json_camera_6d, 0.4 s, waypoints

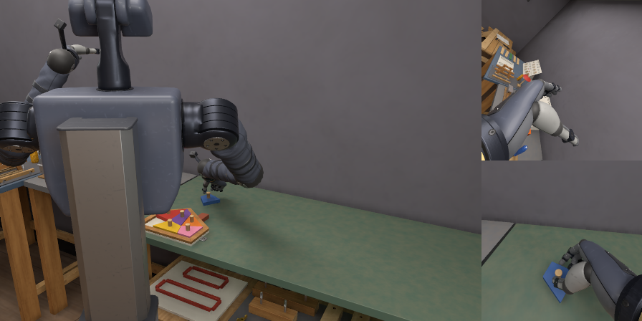R -138 128 1705, -36 69 63, 69 -25 68, 15, tips 15 25 124, 15 68 125, 6 44 74, -10 40 66, -21 39 59. L -514 -375 1335, 49 -29 82, 87 19 -46, 96, tips 15 12 123, 21 -106 124, 4 -106 125, -13 -107 122, -28 -104 102. Base. Camera 1515, 1 -95 -32
{"right": {"position": [-0.138, 0.128, 1.705], "rotation": [-0.629, -0.675, 0.385, 0.689, -0.255, 0.678], "gripper": 0.015, "thumb": [0.015, 0.025, 0.124], "index": [0.015, 0.068, 0.125], "middle": [0.006, 0.044, 0.074], "ring": [-0.010, 0.040, 0.066], "little": [-0.021, 0.039, 0.059]}, "left": {"position": [-0.514, -0.375, 1.335], "rotation": [0.022, -0.940, -0.340, 0.871, 0.185, -0.456], "gripper": 0.096, "thumb": [0.015, 0.012, 0.123], "index": [0.021, -0.106, 0.124], "middle": [0.004, -0.106, 0.125], "ring": [-0.013, -0.107, 0.122], "little": [-0.028, -0.104, 0.102]}, "base": [0.000, 0.000, 0.000]}

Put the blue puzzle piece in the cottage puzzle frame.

{"right": {"position": [-0.139, 0.145, 1.711], "rotation": [-0.629, -0.676, 0.385, 0.689, -0.255, 0.678], "gripper": 0.007, "thumb": [0.015, 0.031, 0.124], "index": [0.015, 0.061, 0.126], "middle": [0.006, 0.043, 0.074], "ring": [-0.010, 0.040, 0.066], "little": [-0.021, 0.039, 0.059]}, "left": {"position": [-0.514, -0.375, 1.335], "rotation": [0.022, -0.940, -0.340, 0.871, 0.185, -0.456], "gripper": 0.096, "thumb": [0.015, 0.012, 0.123], "index": [0.021, -0.106, 0.124], "middle": [0.004, -0.106, 0.125], "ring": [-0.013, -0.107, 0.122], "little": [-0.028, -0.104, 0.102]}, "base": [0.000, 0.000, 0.000]}
